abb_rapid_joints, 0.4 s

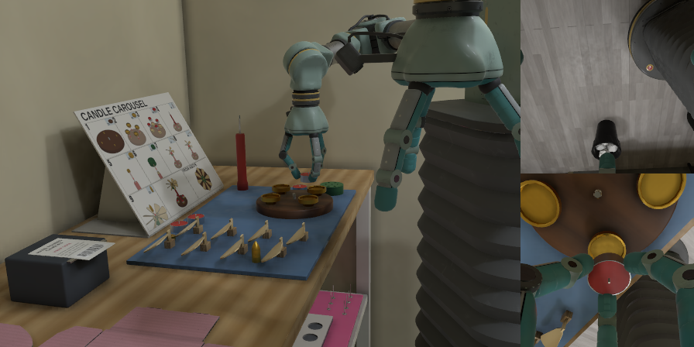R joints 81 85 -93 129 -128 98 35, 320 -407 103, 0 0 -100, -94 34 0, 32, tips 0 -22 146, 21 13 146, -23 13 146. L joints 92 64 -72 132 -123 131 -68, 347 289 255, 0 0 -100, 0 -100 0, 142, tips 0 82 147, 71 -41 147, -71 -41 147. Torso joints 424. Base. Camera 590 781 389, -13 -96 -23, -99 15 -4
T_ROB_R: MoveAbsJ [80.6,84.9,-92.6,129.0,-128.3,97.6,35.1], vmax, fine, tool0;
T_ROB_R: g_MoveTo 32.4;
T_ROB_R: Set_thumb [0.0,-21.8,146.2];
T_ROB_R: Set_index [21.1,12.5,146.3];
T_ROB_R: Set_middle [-22.7,13.1,146.1];
T_ROB_L: MoveAbsJ [92.4,63.7,-71.7,132.0,-123.1,131.4,-67.6], vmax, fine, tool0;
T_ROB_L: g_MoveTo 142.1;
T_ROB_L: Set_thumb [0.0,82.0,146.6];
T_ROB_L: Set_index [71.1,-41.1,146.5];
T_ROB_L: Set_middle [-71.1,-41.1,146.5];
Set_torso [424.0];
Set_base [0.0,0.0,0.0];

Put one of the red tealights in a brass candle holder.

T_ROB_R: MoveAbsJ [77.0,83.9,-94.2,127.4,-129.6,92.4,37.4], vmax, fine, tool0;
T_ROB_R: g_MoveTo 17.4;
T_ROB_R: Set_thumb [0.0,-14.2,143.1];
T_ROB_R: Set_index [10.1,7.5,141.3];
T_ROB_R: Set_middle [-12.8,7.6,142.0];
